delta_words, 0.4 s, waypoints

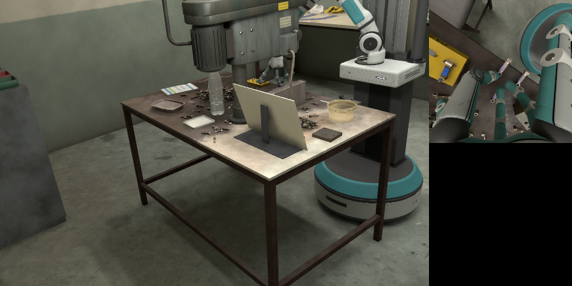R 316 690 2256, 6 100 4, 31 2 -95, 20, tips 0 -18 147, 111 -36 131, 10 14 147, -11 15 147, -112 -37 129. Base. Camera 728, -4 42 91, 100 9 0

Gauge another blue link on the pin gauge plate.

R right 1 down 8 away 4 ccw 2t500501499i503499497m500500499r500500499l500500500 B500500500
